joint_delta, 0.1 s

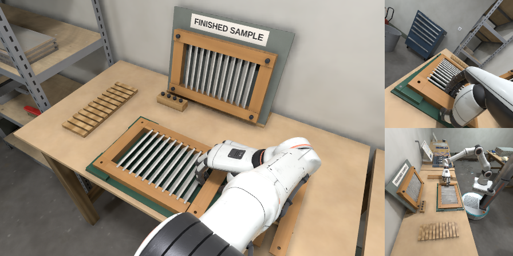R joints -15 34 87 24 92 -147, 548 322 42, -9 21 -97, -40 89 22, 41, tips 21 36 176, 34 97 178, 9 98 178, -14 61 80, -31 59 72. Torso joints 403. Base. Camera 244 -6 736, 40 58 -71, 82 -57 0

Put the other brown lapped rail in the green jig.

R500501501500500499502t500499500i500502500m500502500r500500500l501500500 B500500500
